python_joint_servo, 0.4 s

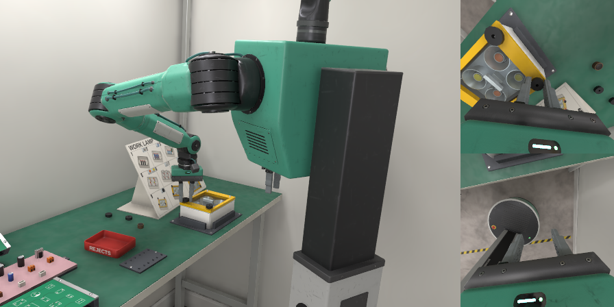R joints 66 45 -98 135 -120 85 63, 345 -150 180, 0 0 -100, 50 -87 0, 56. L joints 77 22 -111 88 77 -64 -127, 566 73 93, 0 0 -100, 31 95 0, 24. Torso joints 798. Base. Camera -737 696 635, 83 -51 -24, -51 -86 6
right.servo_j([1.153, 0.781, -1.719, 2.353, -2.098, 1.479, 1.096])
right.gripper.move(0.056)
left.servo_j([1.348, 0.381, -1.939, 1.541, 1.347, -1.123, -2.208])
left.gripper.move(0.024)
torso.move(0.798)
base.move(0.000, 0.000, 0.000)

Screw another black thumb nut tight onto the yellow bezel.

right.servo_j([1.153, 0.781, -1.719, 2.354, -2.099, 1.480, 1.097])
left.servo_j([1.352, 0.381, -1.945, 1.547, 1.344, -1.118, -2.293])
left.gripper.move(0.000)
